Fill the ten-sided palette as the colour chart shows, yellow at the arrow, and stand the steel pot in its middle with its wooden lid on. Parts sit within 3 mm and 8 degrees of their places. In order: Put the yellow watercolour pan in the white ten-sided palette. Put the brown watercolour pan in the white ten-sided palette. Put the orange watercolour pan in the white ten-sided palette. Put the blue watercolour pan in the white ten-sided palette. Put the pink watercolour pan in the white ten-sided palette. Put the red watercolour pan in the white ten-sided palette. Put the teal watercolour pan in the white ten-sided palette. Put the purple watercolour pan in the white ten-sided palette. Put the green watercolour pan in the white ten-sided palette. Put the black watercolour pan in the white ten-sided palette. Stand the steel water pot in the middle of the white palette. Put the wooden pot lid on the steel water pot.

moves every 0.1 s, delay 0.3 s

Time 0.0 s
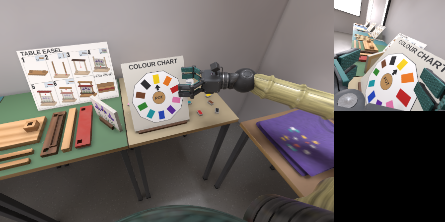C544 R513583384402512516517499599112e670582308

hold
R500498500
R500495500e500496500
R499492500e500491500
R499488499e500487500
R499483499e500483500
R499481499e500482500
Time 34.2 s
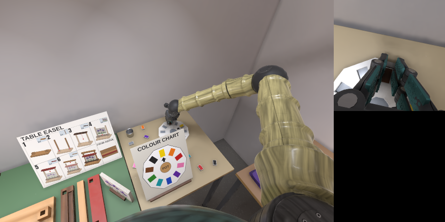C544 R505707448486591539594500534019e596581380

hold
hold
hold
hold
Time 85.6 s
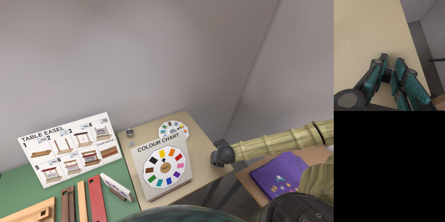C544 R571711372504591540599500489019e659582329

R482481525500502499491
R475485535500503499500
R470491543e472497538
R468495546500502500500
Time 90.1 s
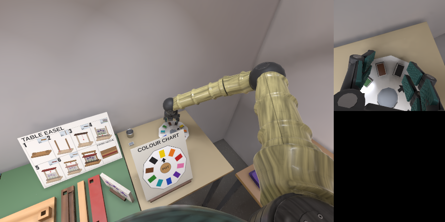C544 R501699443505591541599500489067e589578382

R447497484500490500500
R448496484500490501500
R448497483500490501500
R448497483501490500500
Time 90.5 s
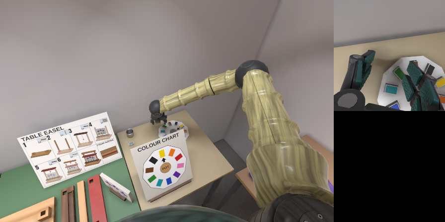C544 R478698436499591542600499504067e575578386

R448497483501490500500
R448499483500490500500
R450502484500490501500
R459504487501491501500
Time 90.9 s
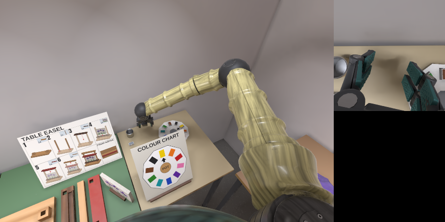C544 R458697430493590542598499518068e558578388

R471505491501492501500e482509499
R485503496
hold
hold
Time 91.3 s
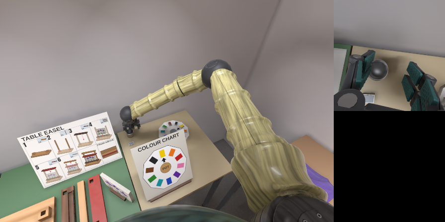C544 R438699424486590541595500532067e546582388

R501499500
R500500500
R500507500
R501514501
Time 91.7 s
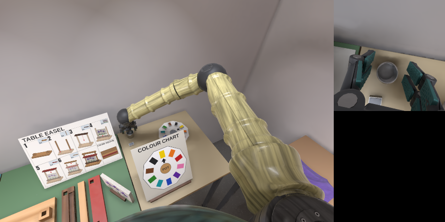C544 R436700423485590541594500533068e545583388

R501516501500499500500
R500514500
R500511499
R500507499500500500476
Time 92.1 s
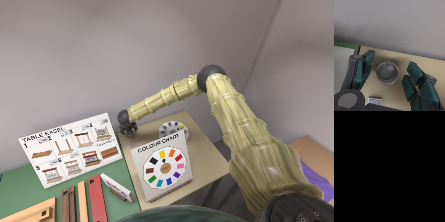C544 R437705424485590541594500534068e544586388

R500503500
R500502500
hold
hold
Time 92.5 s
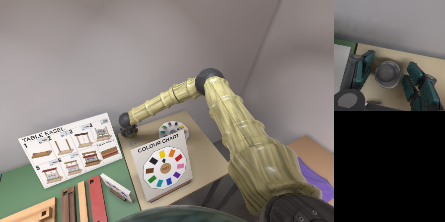C544 R436708423485590541594500534060e543588388

hold
R500501500500500500490
hold
hold
R507492500500501500500
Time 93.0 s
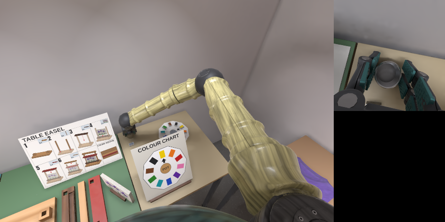C544 R436708424485590541594500534049e543588388

R516483501
R529481503500502500500
R540485502
R547490504500502500500
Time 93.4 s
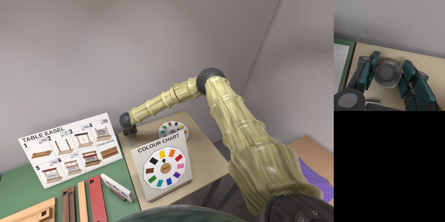C544 R440705424485590541594500533049e547586388

R549494504500503500500
R551497503
R551497504500502499500
R551498504500503499500
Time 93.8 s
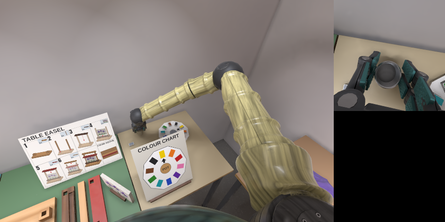C544 R462700425487590542595500530049e565580388

R551499503e545498489
R551499504500502500500
R551498504499503500500
R551500504
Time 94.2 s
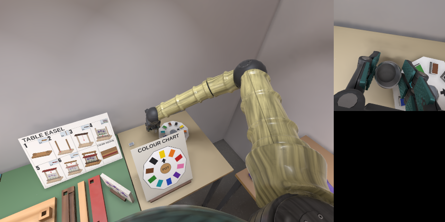C544 R484700427488590542596500527049e584578384

R548503503500502500500
R540506502500502500500
R528505502500502500500
R514503501
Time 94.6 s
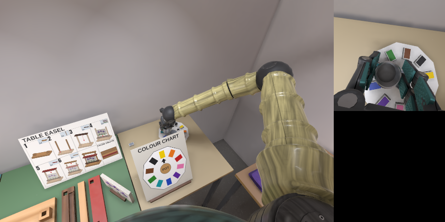C544 R506701429489590542597500523049e602577378

R504501500500501499500
hold
hold
R500505499
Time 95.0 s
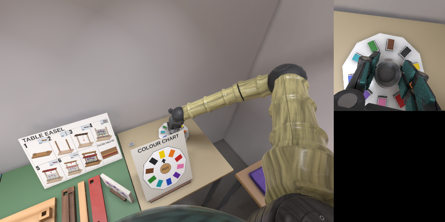C544 R511702429491590542598500522049e607577375

R500510499
R500511499
R499507500
R499505500
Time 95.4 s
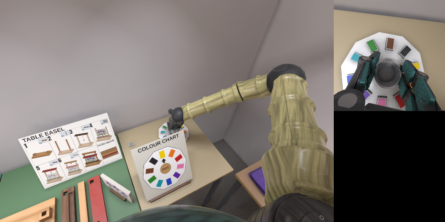C544 R512705429491590542598500522049e606578375

R499504499
hold
R500501499500500500513
R500500500
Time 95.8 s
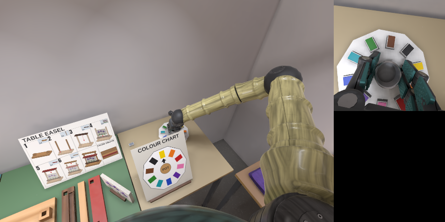C544 R511707429491590543598500522049e605580376

R500499500
hold
hold
R499499499
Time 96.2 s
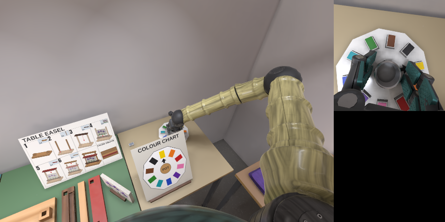C544 R512707429491590542598500522062e605580376

hold
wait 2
R500485500500497500500
R498472499500494500508
R488475492499492500500
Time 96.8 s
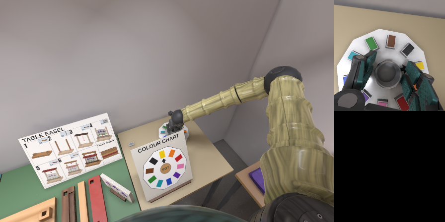C544 R512707429491590542597500522062e605579376

R476487483498490499500
R467495478498489499500e486497507
R462498475498488499500
R461501473498488499500
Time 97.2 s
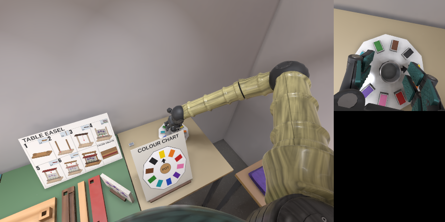C544 R505698425485591539594500535070e606573376

R460502472499489500500
R460504472499489500500
R460504472498488499500
R460505472498488499500
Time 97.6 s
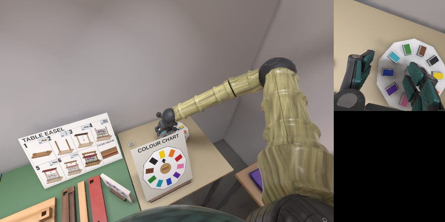C544 R488699413480592535586500551070e596573380

R460506472499488499500
R461509472499489499500
R463511473498489500500e468509507
R470511479498490500500e473509505
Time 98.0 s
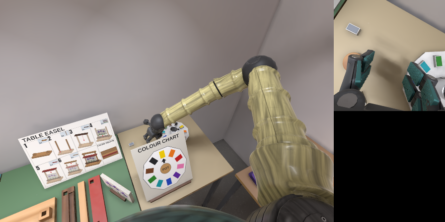C544 R473701402477593530577499564070e581574385

R479509486499491499500e479506503
R490505492e489503502
R497501497500498501500e497501502
hold
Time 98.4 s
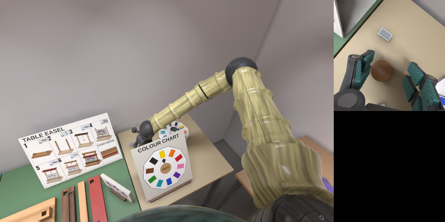C544 R460707393474594524567500574070e568578387

hold
R499508500
R498515501
R499514501
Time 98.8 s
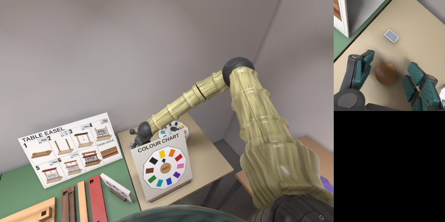C544 R459706393473593523565500576070e568577387

R500508501500500500476
R500504499
hold
R500501500500500500492
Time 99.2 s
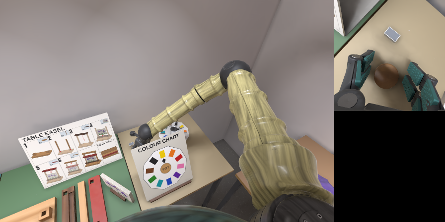C544 R458711393473593523565500576056e566580387

hold
R500501500
hold
R501499501501500499490
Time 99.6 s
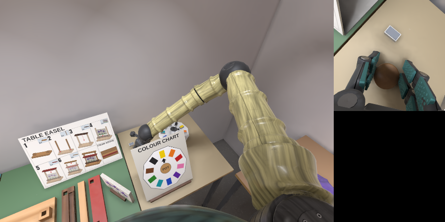C544 R458711393473593523565500576050e566581388

R505491504501501499500
R511483508500501500500
R522480516499502500500
R532481523500502500500
R537484527500502500500
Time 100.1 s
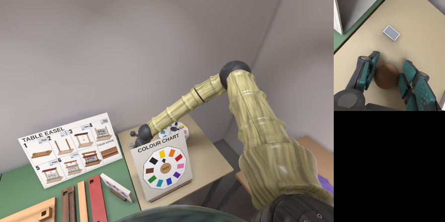C544 R461708395474593524566500575050e569577387

R539487529500502500500
R541489530500503500500e535486490
R541490530500503499500e534490489
R541491530500502499500e531489489
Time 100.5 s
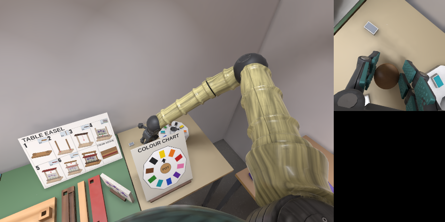C544 R476700406474593524568500573050e582569384

R541492530500502500500
R541493531500503500500
R540497529500503499500
R532498523500502499500
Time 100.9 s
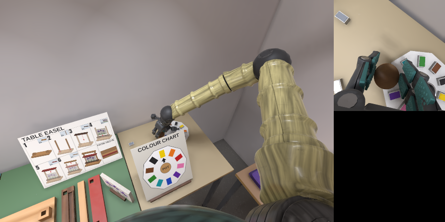C544 R492697417475593525570500571050e596564379

R523501517
R511501509501501500500
hold
R500499499
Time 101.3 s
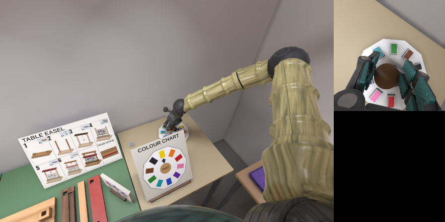C544 R507696429476594526573500568050e604563376

hold
R500500500
R500504499
R500507499
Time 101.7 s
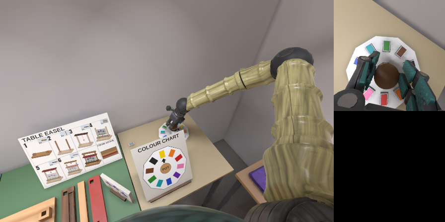C544 R509696430476593527573500568050e605563376

R500508499
R499507499
R499507499
R500506499
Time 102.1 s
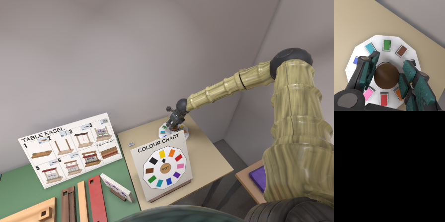C544 R510698430476593527573500568050e604564376

R500504499
R499502500500500500513
R499499500
hold
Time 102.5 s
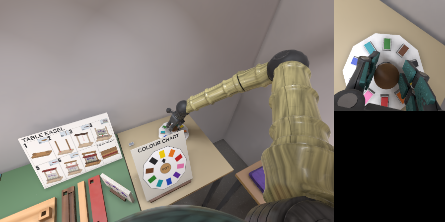C544 R510701430476593527573500568050e603566377

R500498500
hold
hold
hold
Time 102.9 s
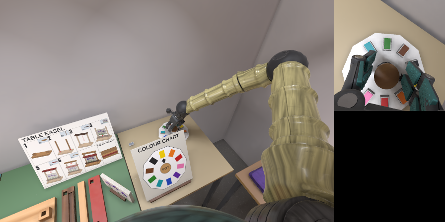C544 R510701430476593526573500568063e603566377

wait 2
R499489499
R500476499500500500540
R504462495500500500540
R508452491500500500540e526478484
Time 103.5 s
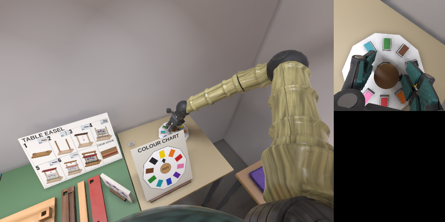C544 R510699430476593526573500568063e603565376

R511449487499500500540e531478480
R513452485499500499540e532480478
R512463486500500499540e526486481
R509475489500500500531
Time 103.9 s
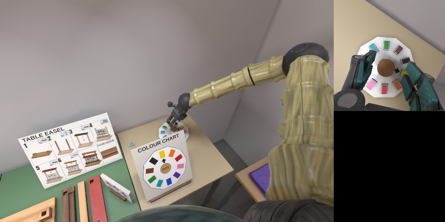C544 R513681427476593527573500568065e614556370

R504488493
R501497497
hold
hold
